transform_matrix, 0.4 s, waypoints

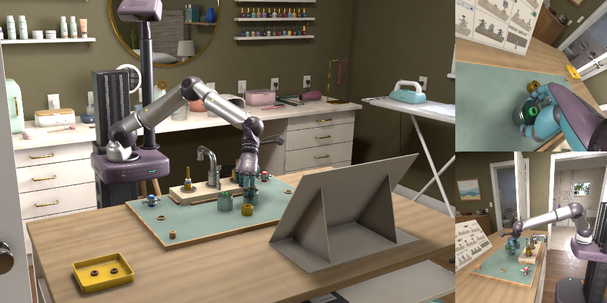R 633 281 59, 0 0 -100, 77 -64 0, 45, tips 15 16 124, 24 76 125, 6 75 125, -10 40 60, -21 40 55. Base. Camera 2002 -533 674, -85 45 -28, 47 89 1
matrix: 0.637 0.771 0.000 0.633 0.771 -0.637 0.000 0.281 0.000 0.000 -1.000 0.059; gripper: 0.045; thumb: 0.015 0.016 0.124; index: 0.024 0.076 0.125; middle: 0.006 0.075 0.125; ring: -0.010 0.040 0.060; little: -0.021 0.040 0.055
base: 0.000 0.000 0.000

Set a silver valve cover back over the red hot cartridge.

matrix: 0.637 0.771 0.000 0.624 0.771 -0.637 -0.001 0.282 -0.001 0.000 -1.000 0.115; gripper: 0.030; thumb: 0.016 0.034 0.121; index: 0.023 0.066 0.124; middle: 0.006 0.067 0.123; ring: -0.010 0.041 0.057; little: -0.021 0.040 0.053
